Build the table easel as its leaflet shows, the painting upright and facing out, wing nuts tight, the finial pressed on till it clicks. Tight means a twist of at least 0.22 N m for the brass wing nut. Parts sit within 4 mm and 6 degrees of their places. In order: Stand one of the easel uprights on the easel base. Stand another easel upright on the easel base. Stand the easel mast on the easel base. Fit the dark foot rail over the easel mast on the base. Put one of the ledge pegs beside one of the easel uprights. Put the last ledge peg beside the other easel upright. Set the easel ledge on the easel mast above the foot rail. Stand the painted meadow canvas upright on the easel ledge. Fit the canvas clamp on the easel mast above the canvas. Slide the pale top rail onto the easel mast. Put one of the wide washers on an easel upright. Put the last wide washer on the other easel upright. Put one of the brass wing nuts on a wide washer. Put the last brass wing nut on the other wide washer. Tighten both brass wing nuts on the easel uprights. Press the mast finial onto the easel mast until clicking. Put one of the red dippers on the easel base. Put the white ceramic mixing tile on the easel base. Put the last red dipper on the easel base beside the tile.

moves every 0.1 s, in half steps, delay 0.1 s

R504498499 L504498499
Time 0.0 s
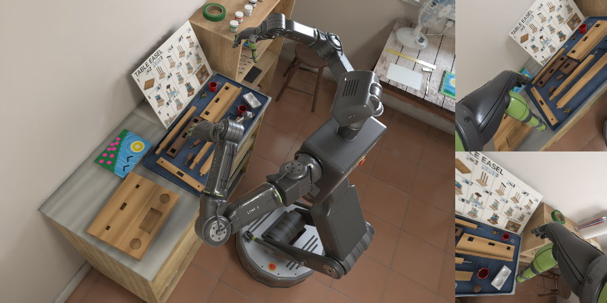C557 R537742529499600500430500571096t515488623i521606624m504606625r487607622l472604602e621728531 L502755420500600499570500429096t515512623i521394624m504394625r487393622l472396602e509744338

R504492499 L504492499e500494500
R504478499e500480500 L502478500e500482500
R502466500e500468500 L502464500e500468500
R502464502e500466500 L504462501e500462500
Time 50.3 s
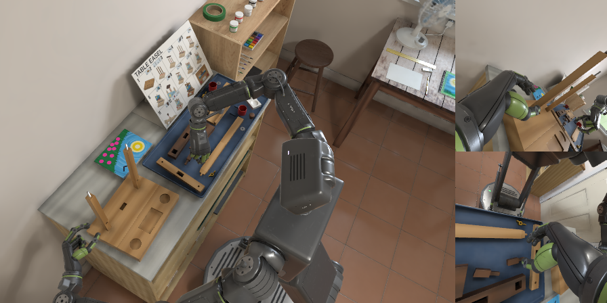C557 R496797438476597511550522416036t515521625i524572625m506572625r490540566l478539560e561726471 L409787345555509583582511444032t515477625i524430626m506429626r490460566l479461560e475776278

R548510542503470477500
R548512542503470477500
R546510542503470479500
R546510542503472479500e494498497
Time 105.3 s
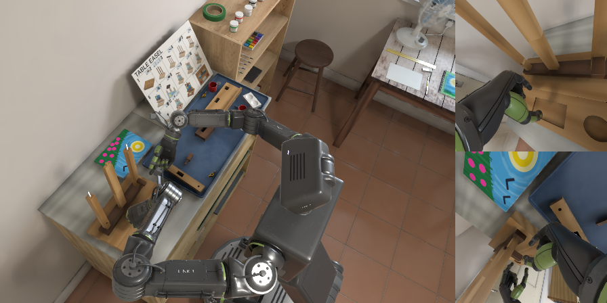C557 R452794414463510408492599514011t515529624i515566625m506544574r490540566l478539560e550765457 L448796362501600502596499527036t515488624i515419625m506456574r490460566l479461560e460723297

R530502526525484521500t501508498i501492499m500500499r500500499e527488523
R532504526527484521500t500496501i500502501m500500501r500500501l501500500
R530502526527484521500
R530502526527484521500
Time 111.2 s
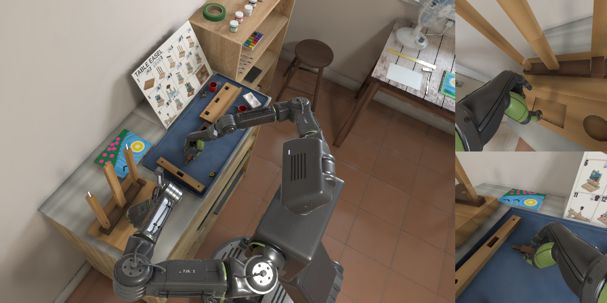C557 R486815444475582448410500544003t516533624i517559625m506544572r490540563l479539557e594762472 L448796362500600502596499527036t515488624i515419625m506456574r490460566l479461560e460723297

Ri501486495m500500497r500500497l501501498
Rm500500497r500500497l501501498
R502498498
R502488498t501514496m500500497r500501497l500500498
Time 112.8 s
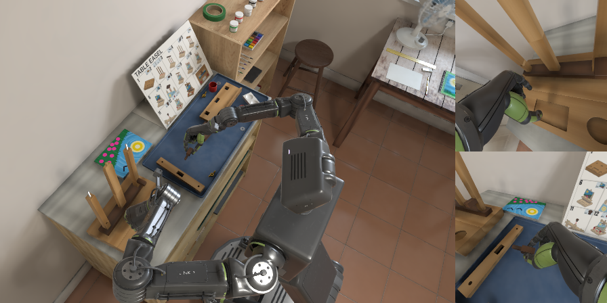C557 R485801442476583450408496538004t516533624i516560625m507544565r490542558l478541553e594758474 L443796359499600502598501521036t515488624i515419625m506456574r490460566l479461560e460723291

R482458468519474510500e474486503 L433502450505526507500e517504417
R481458466522472511500 L426502447505528507500e521504415
R479458466522472511500 L424502445505530509500e526510418
R479462466520474512500 L424504445505530509500e528514424
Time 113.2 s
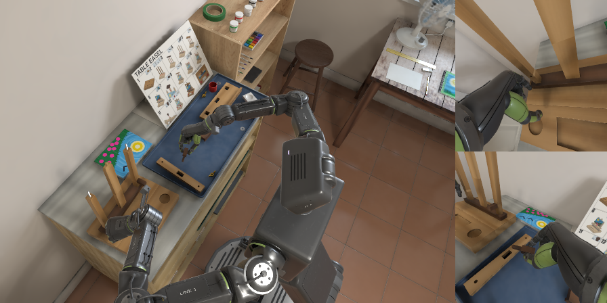C557 R481792435479588459403484517004t516533624i516560625m507544565r490542558l478541553e588755474 L427797348494600507600506500036t515488624i515419625m506456574r490460566l479461560e465725272

R481466466522474511500 L424502445507530509500e530514434
R481470466522474513500 L426502447507530509500
R481470466522474513500 L429500451505528509500
R482472468524474511500 L438502456505524507500
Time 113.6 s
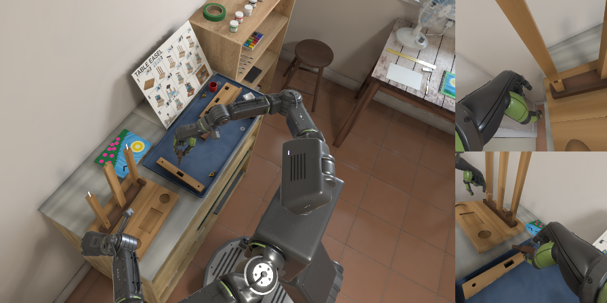C557 R476786428477593470404474494004t516533624i516560625m507544565r490542558l478541553e581754474 L410798336490599513597513477036t515488624i515419625m506456574r490460566l479461560e471728260

R480474468524474511500 L451500464505520507500
R480478468524476511500 L467500476503514506500
R482480468524476513500 L480498485501510504500e503512494
R484482468524474513500 L491496493
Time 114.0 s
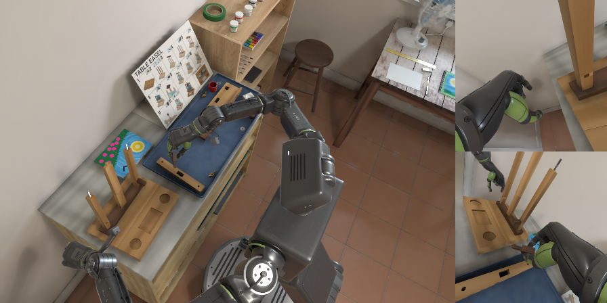C557 R471781422474595482410470470004t516533624i516560625m507544565r490542558l478541553e572753472 L402799330488598516593517466036t515488624i515419625m506456574r490460566l479461560e474730256

R484484468524474513500
R484484470524476511500
R482486470524476511500
R482488470524476513500
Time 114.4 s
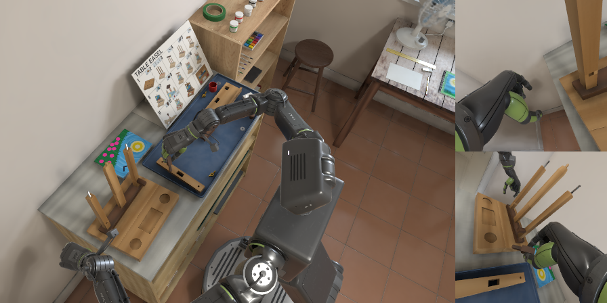C557 R466778415468594494420470447004t516533624i516560625m507544565r490542558l478541553e564751470 L401798330487598516592517466036t515488624i515419625m506456574r490460566l479461560e474730256

R484490470524476513500
R486492470524474513500
R486494470524474513500
R484494470524476513500
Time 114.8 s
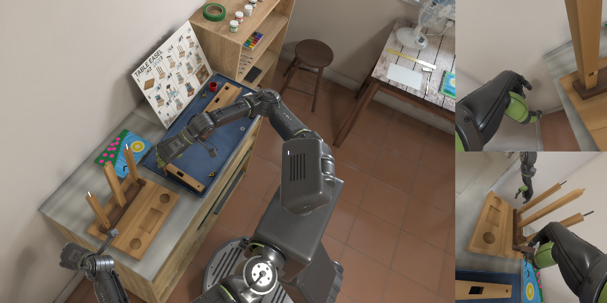C557 R462777408459591505436474428004t516533624i516560625m507544565r490542558l478541553e557749468 L401798330488598516592517466036t515488624i515419625m506456574r490460566l479461560e474730256

R484496470524476511500
R486496472524476511500
R488498471524476513500
R488500471524474513500e472486486
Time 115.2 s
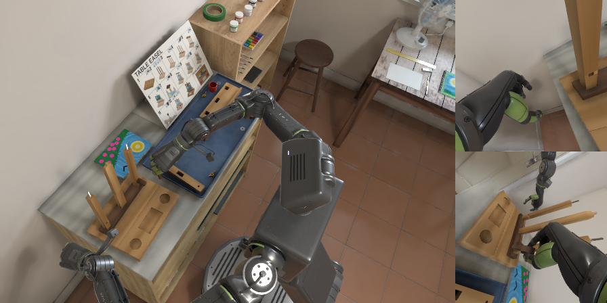C557 R458776402449585513452484413004t516533624i516560625m507544565r490542558l478541553e551747464 L401799330488598516592517466036t515488624i515419625m506456574r490460566l479461560e474730256

R486498472522474513500
R486500472522474513500
R488502471524476513500
R490502473524476513500
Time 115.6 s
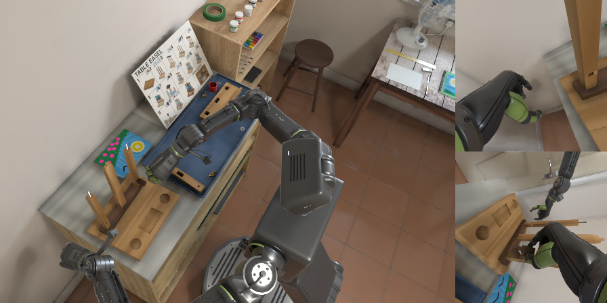C557 R454776395438577516472497404004t516533624i516560625m507544565r490542558l478541553e545745461 L401798330488598516592517466036t515488624i515419625m506456574r490460566l479461560e474730256

R488504473522474513500
R488506473522474513500
R490504473524476515500
R490506473524476515500
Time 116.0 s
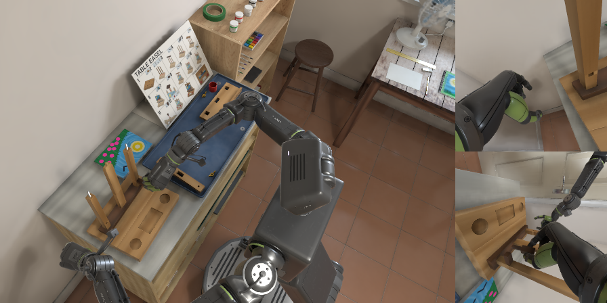C557 R450778389427567516490513401004t516533624i516560625m507544565r490542558l478541553e540744457 L401798330487598516592517466036t515488624i515419625m506456574r490460566l479461560e474730256

R490506473522476513500
R490508473522476513500
R492508473522474515500
R493508475522474515500
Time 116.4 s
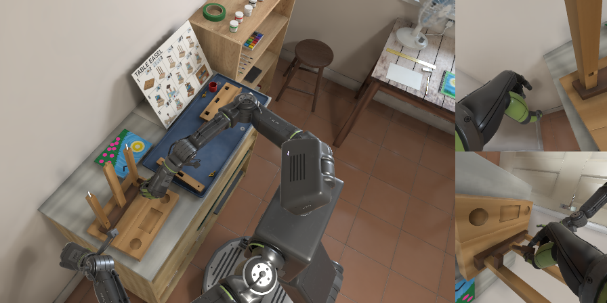C557 R447779383418556512507530405004t516533624i516560625m507544565r490542558l478541553e536743453 L401798330488598516592517466036t515488624i515419625m506456574r490460566l479461560e474730256

R493508475522476515500
R493508475522476515500
R493510475524476515500
R493508475524476515500
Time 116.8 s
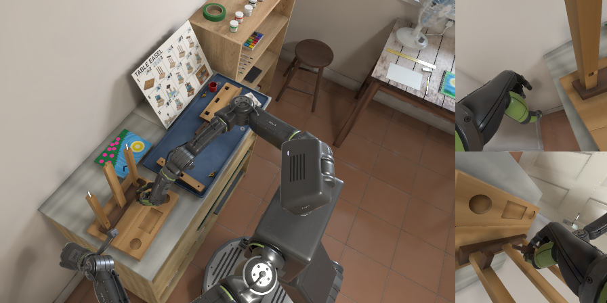C557 R444781377410544504519548414004t516533624i516560625m507544565r490542558l478541553e532742449 L401798330487598516592517466036t515488624i515419625m506456574r490460566l479461560e474730256

R495510474522476515500
R495510474522478515500
R495512476522478517500
R495510476522476517500e485490482
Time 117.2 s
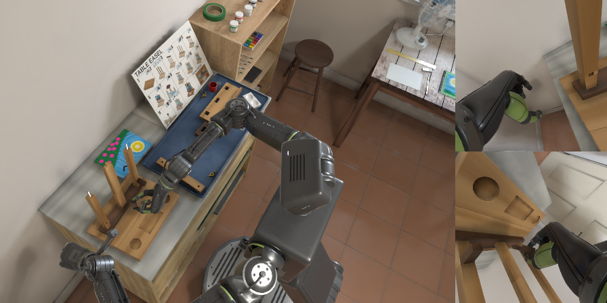C557 R442784370406533495527565429004t516533624i516560625m507544565r490542558l478541553e528741445 L401798330488598516592517466036t515488624i515419625m506456574r490460566l479461560e474730256

R497510478522478515500
R500504486513488510500
hold
hold
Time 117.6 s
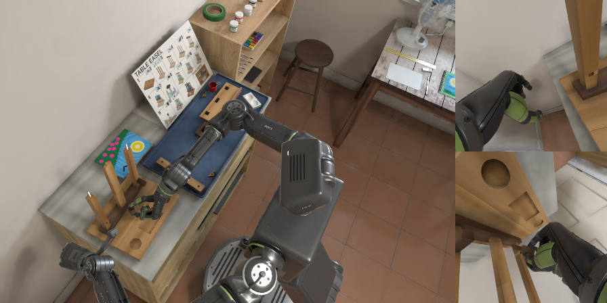C557 R441785367404526488528574439004t516533624i516560625m507544565r490542558l478541553e527740443 L401799330488598516592517466036t515488624i515419625m506456574r490460566l479461560e474730256

R502498502
hold
hold
R504498501
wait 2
R504498501
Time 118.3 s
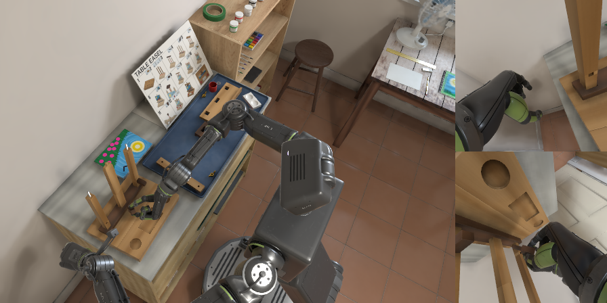C557 R441785367404527488528574438004t516533624i516560625m507544565r490542558l478541553e527740443 L401798330487598516592517466036t515488624i515419625m506456574r490460566l479461560e474730256

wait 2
R501502490511490509500
R497508480520480515500
R497512474524478517500
R497512476525478519500
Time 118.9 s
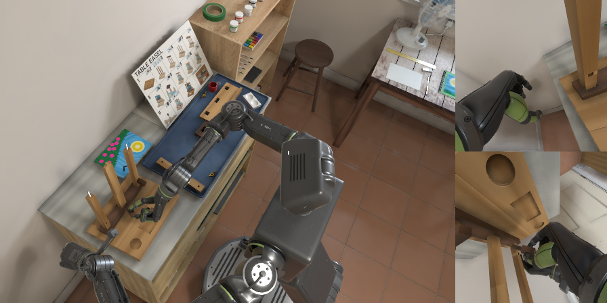C557 R441787364404521481528581449004t516533624i516560625m507544565r490542558l478541553e525739440 L401798330487598516592517466036t515488624i515419625m506456574r490460566l479461560e474730256

R499510476523478519500
R499512476523480519500
R499512476525480519500
R499512478525482519500
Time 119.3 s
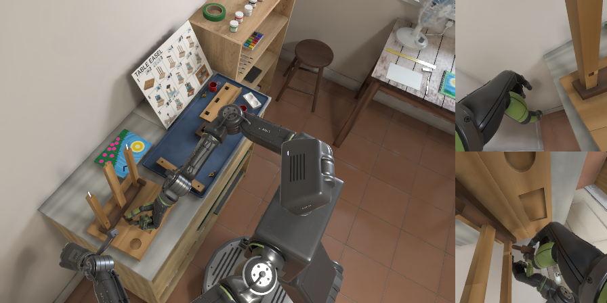C557 R440789358406512469522593469004t516533624i516560625m507544565r490542558l478541553e522740435 L401798330487598516592517466036t515488624i515419625m506456574r490460566l479461560e474730256

R499510478523482521500
R501510476523482521500
R499510480523484519500
R494508485520486517500e494518483
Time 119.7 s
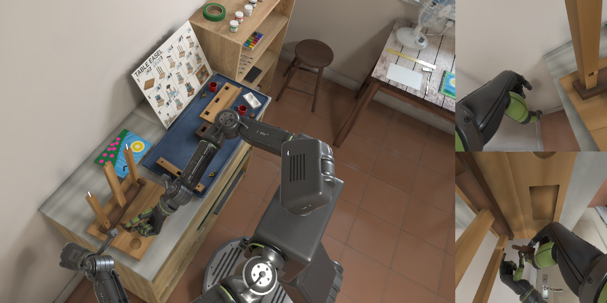C557 R439792352410504457509599489004t516533624i516560625m507544565r490542558l478541553e520741431 L401798330488598516592517466036t515488624i515419625m506456574r490460566l479461560e474730256

R483504496514490512500e496520488
R477500507507496505500e499518492
R477498511e499512494
R483498510500500502500e499512494
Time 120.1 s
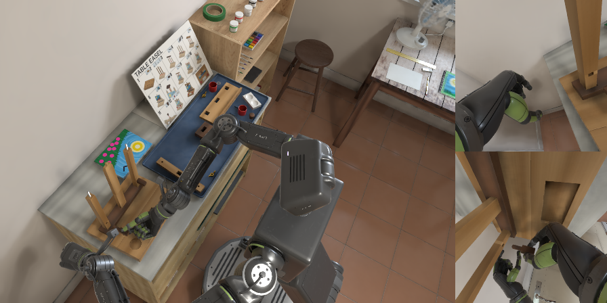C557 R435793352412501452502600498004t516533624i516560625m507544565r490542558l478541553e520745429 L401798330488598516592517466036t515488624i515419625m506456574r490460566l479461560e474730256

hold
R500496502
hold
hold
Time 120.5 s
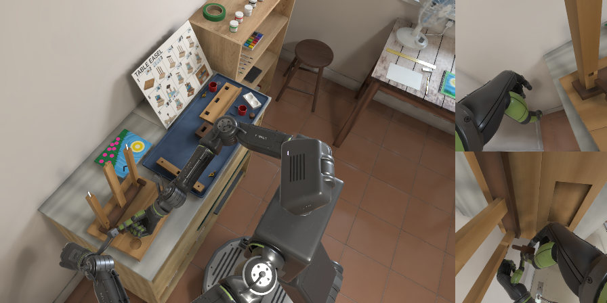C557 R433793352412501452502600498004t516533624i516560625m507544565r490542558l478541553e520746429 L401799330487598516592517466036t515488624i515419625m506456574r490460566l479461560e474730256

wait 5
L504498501
hold
L504496501
hold
hold
R499496504498498500500
R493496507496498503500e502510502
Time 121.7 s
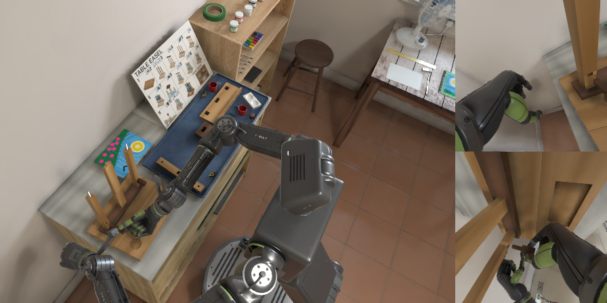C557 R432793353413501452502600498004t516533624i516560625m507544565r490542558l478541553e520746429 L401798330488598516592517466036t515488624i515419625m506456574r490460566l479461560e474730256

R495496507496500503500e502516500
Re500506498
hold
hold
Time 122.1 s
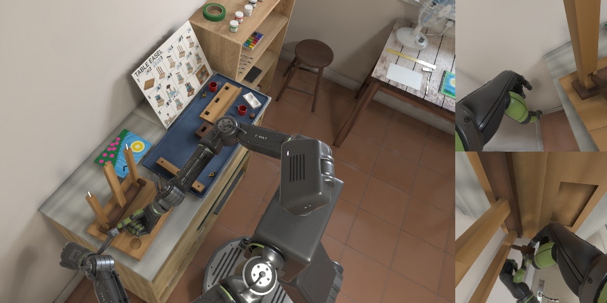C557 R431793353413499452501600496004t516533624i516560625m507544565r490542558l478541553e521748430 L401798330488598516592517466036t515488624i515419625m506456574r490460566l479461560e474730256

R502496500
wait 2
L502498502
hold
R500498502e499508496
R498498502e499514494
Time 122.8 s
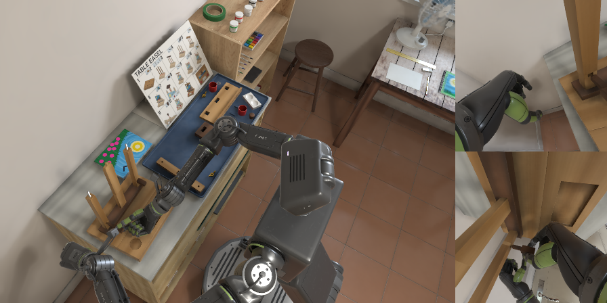C557 R431793353413499451501600496004t516533624i516560625m507544565r490542558l478541553e521748430 L401798330487598516592517466036t515488624i515419625m506456574r490460566l479461560e474730256

R497498504e499514494
R495498505e501512496
R495498505e501512496
R497498504e499512494
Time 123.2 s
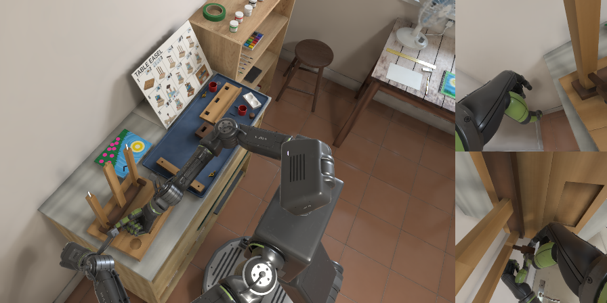C557 R429793354413499451501600496004t516533624i516560625m507544565r490542558l478541553e521751430 L401798330487598516592517466036t515488624i515419625m506456574r490460566l479461560e474730256

R498496502e499506496
Re500500498
hold
hold
R495498505
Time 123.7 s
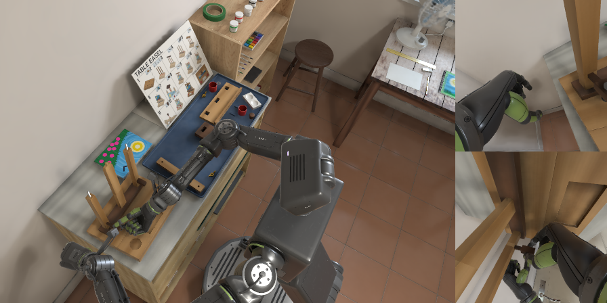C557 R429793354413499451501600496004t516533624i516560625m507544565r490542558l478541553e521752429 L401799330488598516592517466036t515488624i515419625m506456574r490460566l479461560e474730256

R487498510e497504492
R485496510e499510492
R485496508e499510490
R489498508e499506492
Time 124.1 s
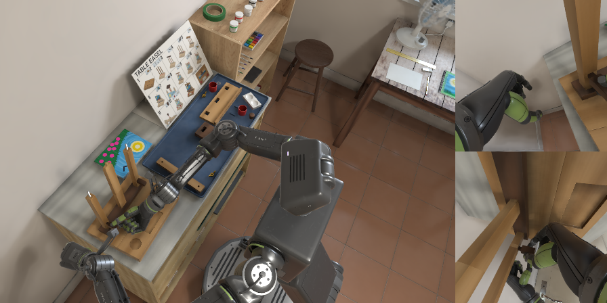C557 R425793356413499452501600496004t516533624i516560625m507544565r490542558l478541553e521753428 L401798330488598516592517466036t515488624i515419625m506456574r490460566l479461560e474730256

R495498505e499508492
hold
Rt502509498i501493498
Rt502510497i501491497m500501499r500500499l500500499
